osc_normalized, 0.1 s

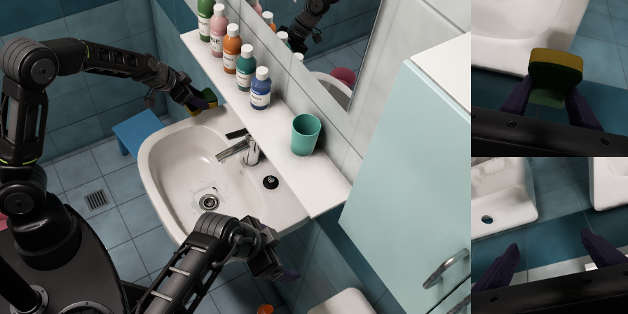R 506 -243 1090, 54 -5 -84, 9 100 0, 92. L 610 375 930, 61 0 -80, 0 100 0, 48. Camera 212 -549 2028, 29 50 -81, 87 -48 1

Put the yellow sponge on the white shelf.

[0.000, 0.000, 0.000, 0.000, 0.000, 0.000, -0.67, -0.085, -0.053, 0.064, 0.000, 0.000, 0.000, 0.16]
